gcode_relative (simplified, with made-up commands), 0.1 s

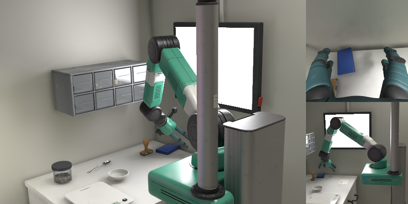R 559 -323 954, 17 -73 -66, -98 -5 -20, 126, tips 18 -74 147, 18 74 147, -18 74 147, -18 -74 147. Camera -680 848 1530, 74 -62 -23, -65 -76 -4

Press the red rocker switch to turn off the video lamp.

G91 G1 X-4.7 Y10.4 Z13.4 A3.4 B-2.8 C0.3 S126.1
